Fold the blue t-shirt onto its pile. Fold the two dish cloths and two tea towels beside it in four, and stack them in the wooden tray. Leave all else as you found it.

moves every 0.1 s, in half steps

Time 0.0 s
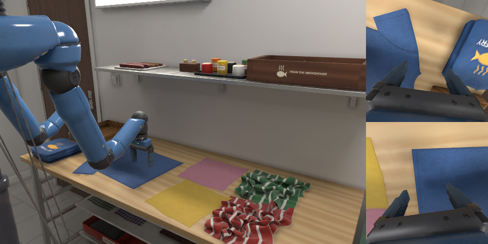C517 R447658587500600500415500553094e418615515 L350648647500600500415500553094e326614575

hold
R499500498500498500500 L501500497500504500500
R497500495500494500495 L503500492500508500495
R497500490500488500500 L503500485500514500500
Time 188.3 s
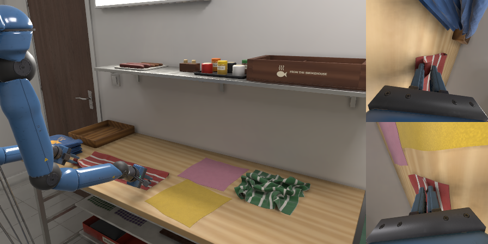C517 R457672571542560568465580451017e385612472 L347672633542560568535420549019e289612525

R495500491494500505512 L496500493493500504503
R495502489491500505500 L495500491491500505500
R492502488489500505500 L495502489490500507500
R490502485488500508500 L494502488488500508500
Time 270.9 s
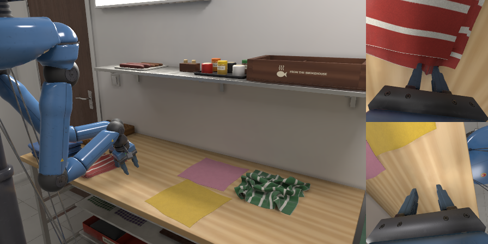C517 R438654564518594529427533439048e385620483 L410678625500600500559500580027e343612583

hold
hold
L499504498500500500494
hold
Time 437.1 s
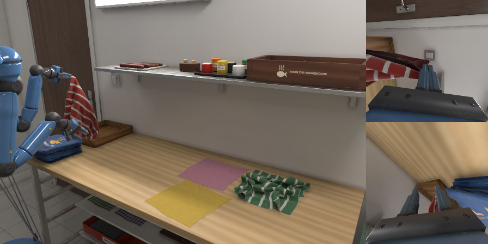C517 R354643653541563567425564486042e298641551 L319566724550524583529405510003e264626659

R478496498513508503500 L484440477521504493500
R482498500510506502500 L486456482518502495500
R487498500507504501500 L492468488512502498500
L496484493506502499500
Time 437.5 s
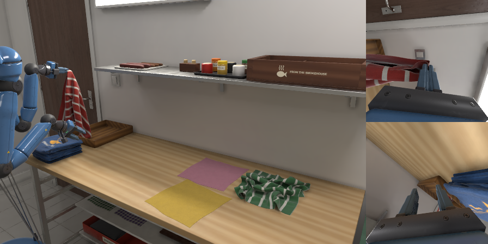C517 R351643653543558569424564493045e298639545 L316557720552513584526404499003e265625658

L499494498
R500500500
hold
hold
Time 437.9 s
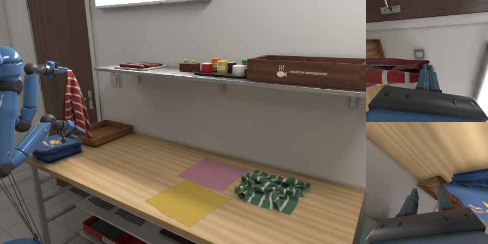C517 R351643653543558569424564493045e298639545 L316557721552513584526404499003e265625658

hold
hold
R500496500 L499496498
R500488500e500490500 L499488498e499490498
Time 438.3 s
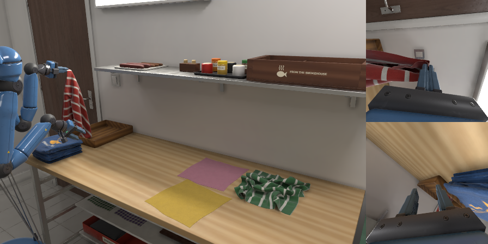C517 R351642653543559569424564493045e298639545 L316556720552513584526404499003e265625658

R500476500e499476498 L500476500e499478498
R499466498e499464498 L500466500e497466499
R499458498e500460500 L499456498e502460499
R498448501e502460504 L499448498e506452503
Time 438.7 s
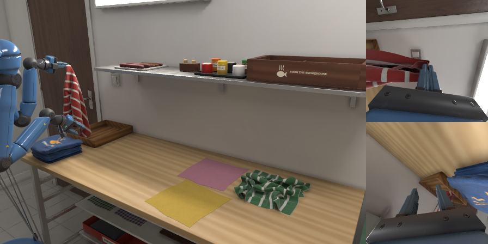C517 R351635653543559569424564493045e298632545 L316549720552513584526403499003e265618659

R500450500e502460504 L500450500e506454503
R500458500e500460500 L501456502e500460500
R500460500e500460500 L500460500e499462498
R500458500e500460500 L499460498e499462498
